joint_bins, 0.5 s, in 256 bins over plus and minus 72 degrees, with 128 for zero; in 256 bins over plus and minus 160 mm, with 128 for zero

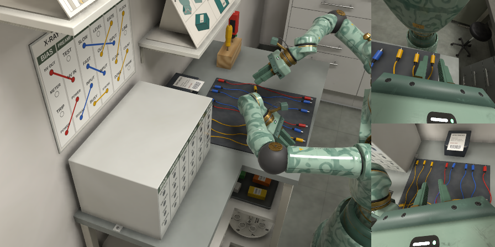R joints 124 44 -91 124 -138 78 -138, 570 -90 1027, 69 32 -65, 42 -91 0, 26. L joints 104 23 -95 91 -93 131 23, 390 88 898, -77 1 -64, 1 100 1, 26. Torso joints 191. Base. Camera 338 1203 1891, 29 -71 -65, -93 -38 0

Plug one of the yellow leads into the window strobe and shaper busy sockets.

128 128 128 128 128 128 128 61 123 132 131 135 129 122 137 61 128 128 128 128
